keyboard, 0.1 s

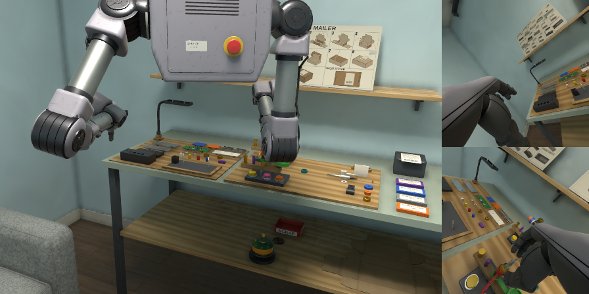R 185 406 1447, -7 100 -1, 1 1 100, 37, tips 15 21 124, 23 73 125, 5 72 125, -11 40 66, -27 37 59. L -378 346 1314, -6 86 50, 10 50 -86, 96, tips 15 12 123, 26 -105 124, 5 -106 125, -16 -106 122, -40 -102 103. Base. Camera 1377, 1 30 95, 100 -2 0

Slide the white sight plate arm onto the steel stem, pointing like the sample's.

R> d18 r5 w3 k1 q4
